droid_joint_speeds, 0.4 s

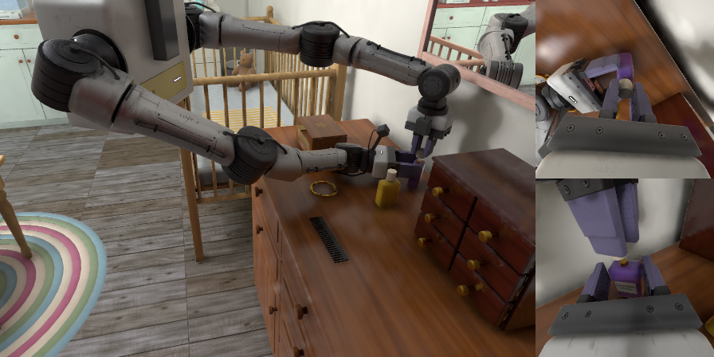R joints 57 -16 -84 37 137 54 110, 705 149 61, 100 6 0, 6 -100 0, 51. L joints 86 10 -97 36 95 -82 90, 717 151 110, 0 -1 -100, 90 -43 0, 20. Torso joints 373. Base. Camera 583 -765 557, -25 81 -54, 96 29 0

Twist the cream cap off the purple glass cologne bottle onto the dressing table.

[0.00, 0.00, 0.00, 0.00, 0.00, 0.00, 0.00, 0.56, 0.01, 0.02, 0.00, 0.03, 0.00, -0.01, 0.01, 0.88, 0.000, 0.000, 0.000, 0.000]
